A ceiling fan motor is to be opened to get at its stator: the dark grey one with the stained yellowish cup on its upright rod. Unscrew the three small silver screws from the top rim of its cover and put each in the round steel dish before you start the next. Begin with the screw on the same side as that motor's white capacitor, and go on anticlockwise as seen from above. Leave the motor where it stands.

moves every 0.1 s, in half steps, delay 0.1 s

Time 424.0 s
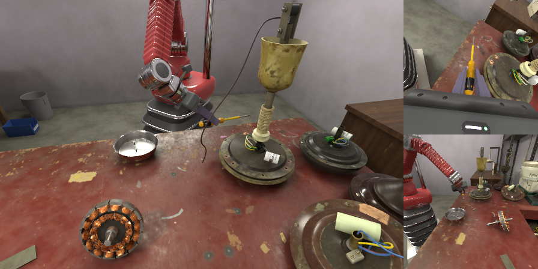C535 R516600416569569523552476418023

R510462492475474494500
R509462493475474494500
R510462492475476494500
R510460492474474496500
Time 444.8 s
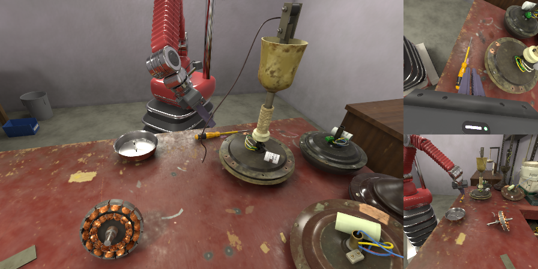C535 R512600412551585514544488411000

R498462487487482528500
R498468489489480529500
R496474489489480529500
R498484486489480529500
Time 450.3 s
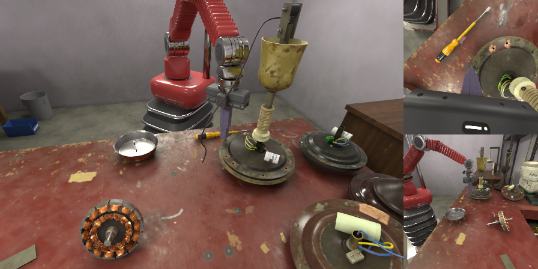C535 R523604398502600496584496447000

R504508501
R507500495
R500498488
R491498482
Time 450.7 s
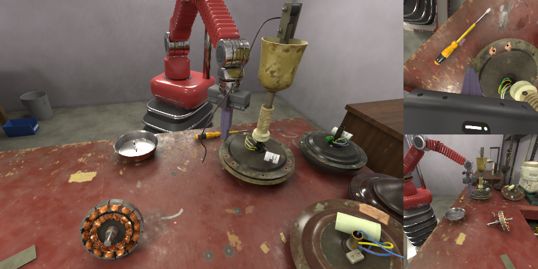C535 R523605398502600497584497447000

R488498478
R487498482
R490498490
R492498501
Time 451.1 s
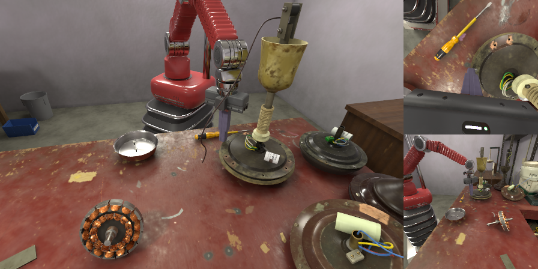C535 R521605394502600497585496447000

R503498519
R515498529
R520498524
R513496506
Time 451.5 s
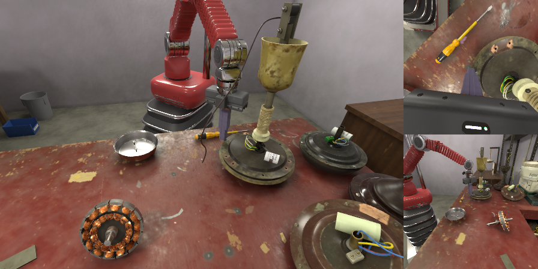C535 R523605398502600496584496447000

R502496490
R491498482
R487498480
R487498480
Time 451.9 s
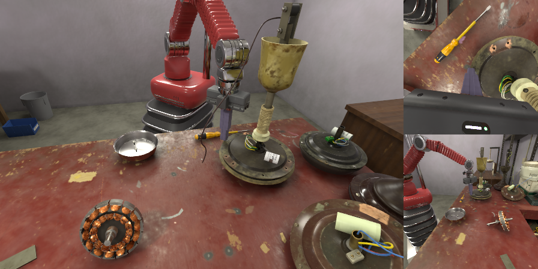C535 R522605395502600497584496447000

R490498490
R492498501
R504498521
R517498531
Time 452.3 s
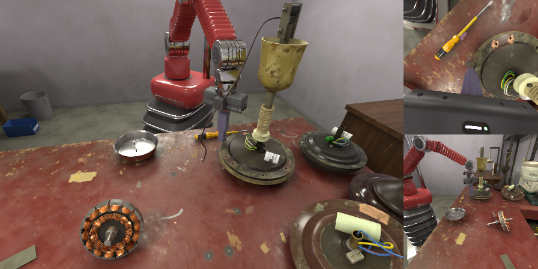C535 R520605395502600497584496447000

R518496523
R511496504
R502498490
R493498483
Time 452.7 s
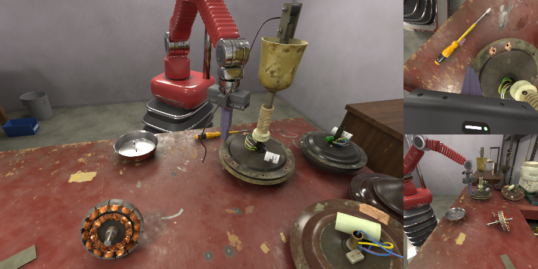C535 R523605397502600497584496447000

R487498480
R487498480
R490500490
R490496498
